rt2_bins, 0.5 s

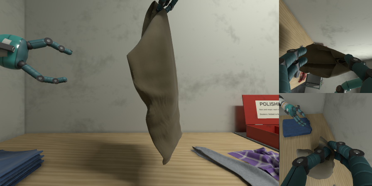R 552 -71 1413, 37 68 -63, 93 -29 23, 0, tips 0 2 143, 12 12 148, -12 18 144. L 535 254 1203, 60 -78 -15, 9 -12 99, 80, tips 0 49 146, 12 -48 147, -12 -47 147. Base. Head 0 0. Camera 198 0 1111, 100 0 0, 0 -100 0

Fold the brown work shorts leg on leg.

0 127 124 125 165 156 112 255 128 128 128 128 128 128 128 128 128 125 134 127 128 128 128 93 128 128 128 128 128 128 128 128 128 128 128 128 128 128
